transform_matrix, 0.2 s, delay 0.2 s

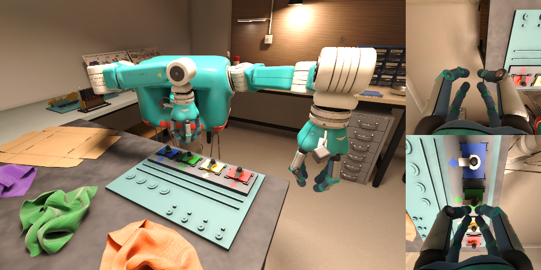R 395 123 905, 0 0 -100, -47 88 0, 14, tips 0 -14 123, 13 0 123, 0 13 123, -13 0 123. L 584 447 944, 1 -1 -100, 47 -88 2, 24, tips 0 19 123, 19 0 123, 0 -18 124, -19 0 123. Base. Camera 954 319 1221, -86 -22 -46, -23 97 -3
right matrix: -0.884 -0.467 -0.001 0.395 -0.467 0.884 0.003 0.123 0.000 0.003 -1.000 0.905; gripper: 0.014; thumb: 0.000 -0.014 0.123; index: 0.013 0.000 0.123; middle: 0.000 0.013 0.123; ring: -0.013 0.000 0.123
left matrix: 0.885 0.466 0.014 0.584 0.466 -0.885 -0.014 0.447 0.006 0.019 -1.000 0.944; gripper: 0.024; thumb: 0.000 0.019 0.123; index: 0.019 0.000 0.123; middle: 0.000 -0.018 0.124; ring: -0.019 0.000 0.123
base: 0.000 0.000 0.000

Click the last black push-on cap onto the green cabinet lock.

right matrix: -0.880 -0.475 -0.003 0.399 -0.475 0.880 0.002 0.062 0.002 0.003 -1.000 0.939; gripper: 0.024; thumb: 0.000 -0.019 0.123; index: 0.019 0.000 0.123; middle: 0.000 0.019 0.123; ring: -0.018 0.000 0.123
left index: 0.018 0.000 0.123; middle: 0.000 -0.019 0.123
